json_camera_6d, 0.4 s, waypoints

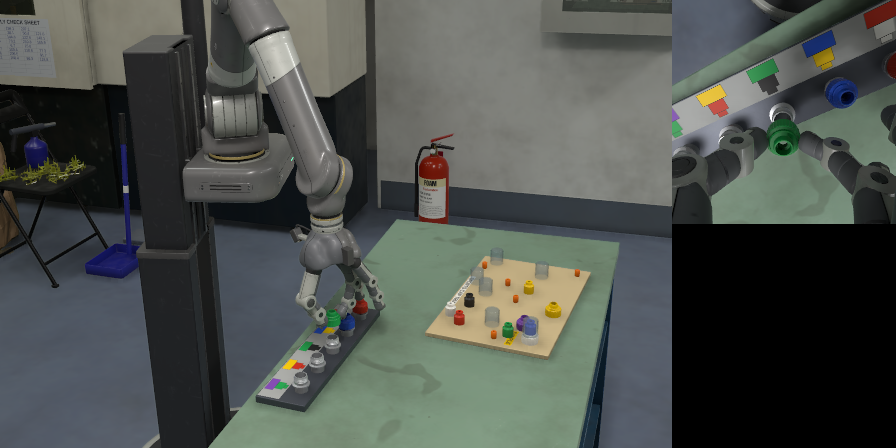R -7 169 1735, 5 92 38, 77 -28 58, 26, tips 0 -26 175, 30 94 176, 0 23 178, -30 95 176. Base. Camera 1718, -3 -93 -37
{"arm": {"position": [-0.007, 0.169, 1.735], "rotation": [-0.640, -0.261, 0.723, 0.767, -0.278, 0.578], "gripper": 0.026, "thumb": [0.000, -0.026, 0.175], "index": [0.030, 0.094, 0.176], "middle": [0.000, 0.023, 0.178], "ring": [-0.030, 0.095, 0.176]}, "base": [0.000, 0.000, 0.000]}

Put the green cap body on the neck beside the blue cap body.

{"arm": {"position": [-0.007, 0.189, 1.744], "rotation": [-0.641, -0.261, 0.721, 0.766, -0.277, 0.580], "gripper": 0.011, "thumb": [0.000, -0.011, 0.170], "index": [0.030, 0.094, 0.176], "middle": [0.000, 0.000, 0.169], "ring": [-0.030, 0.096, 0.176]}, "base": [0.000, 0.000, 0.000]}
